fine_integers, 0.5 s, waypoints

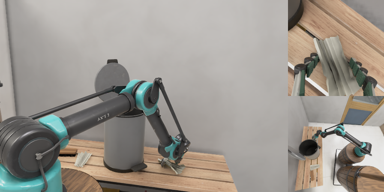R 422 807 21, -29 48 -83, 79 61 7, 82. Camera 662 -452 782, -31 91 -26, 94 34 5
42182,80671,2098,-11313,-23524,-4338,8200

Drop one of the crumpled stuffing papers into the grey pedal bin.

42776,80238,2498,-11329,-23551,-4532,3931
